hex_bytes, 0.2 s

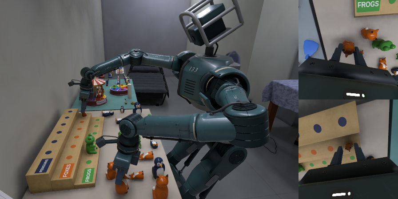R -363 462 962, -20 98 -4, -16 0 99, 36. L -85 486 490, -20 98 3, 14 -1 99, 36. Base. Camera 558, 1 38 93, 100 -3 0

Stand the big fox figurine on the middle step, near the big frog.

7D87936B17F77FD81FACB877818636800800800C3F800800800
